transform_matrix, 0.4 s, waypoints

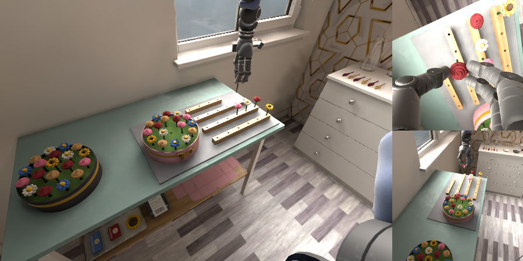R 854 -465 189, 1 0 -100, -98 18 -1, 26, tips 0 -24 176, 15 25 178, -15 23 178. Base. Camera 136 -32 595, 70 -22 -68, -30 -96 0
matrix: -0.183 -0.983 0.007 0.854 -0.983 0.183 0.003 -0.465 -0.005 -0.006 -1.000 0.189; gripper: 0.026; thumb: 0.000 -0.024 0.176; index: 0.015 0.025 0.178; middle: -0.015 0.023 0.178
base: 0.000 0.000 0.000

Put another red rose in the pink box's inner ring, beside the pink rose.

matrix: -0.184 -0.983 0.002 0.814 -0.983 0.184 -0.002 -0.393 0.002 -0.002 -1.000 0.224; gripper: 0.011; thumb: 0.000 -0.011 0.171; index: 0.015 0.013 0.175; middle: -0.015 0.012 0.174
